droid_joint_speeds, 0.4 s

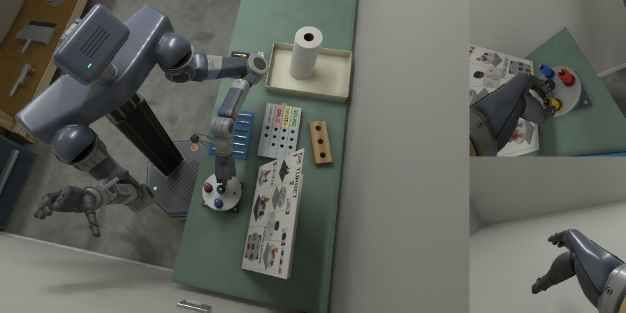R joints 8 29 12 141 1 -12 6, 350 -303 617, 82 -26 50, -52 -1 85, 96, tips 15 -12 123, 21 106 124, 4 106 125, -13 107 122, -28 104 102. L joints 51 63 -93 121 52 -67 20, 390 58 110, 0 1 -100, -65 76 1, 17, tips 16 -31 124, 24 -62 125, 5 -63 125, -9 -40 61, -21 -39 55. Torso joints 634. Base. Camera 700 -117 1271, -26 21 -94, 75 66 -6

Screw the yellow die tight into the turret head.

[0.00, 0.00, 0.00, 0.00, 0.00, 0.00, 0.00, 0.00, 0.000, 0.000, 0.000, 0.000, 0.000, 0.000, 0.000, 0.000, 0.000, 0.000, 0.000, 0.000, 0.000, 0.000, 0.000, -0.20, 0.23, 0.18, -0.68, 1.59, -0.08, -2.44, 0.97, -0.005, 0.028, 0.018, 0.002, -0.016, 0.008, -0.001, -0.013, 0.008, 0.000, -0.002, -0.009, -0.001, -0.001, -0.007, 0.000, 0.000, 0.000, 0.000]
